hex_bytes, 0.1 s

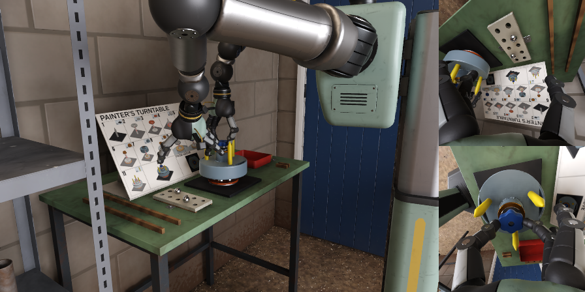R 8 263 1167, 0 100 0, -74 0 67, 38, tips 0 -29 145, 23 78 145, 0 26 147, -23 78 145. L -101 256 945, -16 85 50, -93 4 -38, 122, tips 0 71 145, 23 -102 129, 0 -69 147, -23 -102 129. Base. Camera 425, 0 24 97, 100 1 0

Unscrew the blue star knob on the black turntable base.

7F97FC7E17F680895FB148007DF7F980080080080081C7F680080080080080080080080080007B800800800800800800800800800800800800800800800
